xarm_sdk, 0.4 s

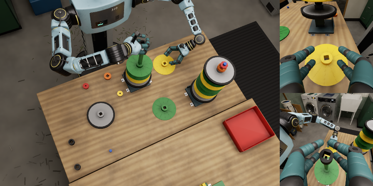R 403 66 479, -29 82 -50, 94 33 0, 7, tips 19 -13 129, 19 11 128, -19 22 131, -19 -23 131. L 371 309 71, -2 -86 -50, -100 2 0, 52, tips 19 34 131, 19 -34 131, -19 -35 131, -19 35 131. Base. Camera 982 -342 1589, -29 23 -93, 44 89 8
right.set_servo_cartesian([403.1, 66.4, 478.5, -179.5, -60.3, 109.0])
right.set_gripper_position(55)
right.move_thumb(18.6, -13.0, 129.2)
right.move_index(18.6, 10.5, 128.3)
right.move_middle(-18.6, 22.4, 131.4)
right.move_ring(-18.6, -22.7, 131.2)
left.set_servo_cartesian([371.2, 309.0, 70.9, 179.8, -59.8, -91.3])
left.set_gripper_position(398)
left.move_thumb(18.6, 34.3, 131.2)
left.move_index(18.6, -34.2, 131.0)
left.move_middle(-18.6, -34.6, 131.1)
left.move_ring(-18.6, 34.6, 131.0)
base.move(0.0, 0.0, 0.0)

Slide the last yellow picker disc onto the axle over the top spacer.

right.set_servo_cartesian([399.9, 73.1, 449.4, -180.1, -59.2, 110.6])
right.move_thumb(18.6, -13.5, 129.2)
right.move_index(18.6, 10.2, 128.2)
right.move_middle(-18.6, 11.5, 128.6)
right.move_ring(-18.6, -12.0, 128.5)
left.set_servo_cartesian([369.9, 286.0, 49.4, 180.0, -60.3, -91.4])
left.set_gripper_position(403)
left.move_thumb(18.6, 34.1, 131.3)
left.move_index(18.6, -34.4, 131.0)
left.move_middle(-18.6, -34.7, 131.1)
left.move_ring(-18.6, 34.4, 131.1)
base.move(-0.1, -0.2, 0.0)
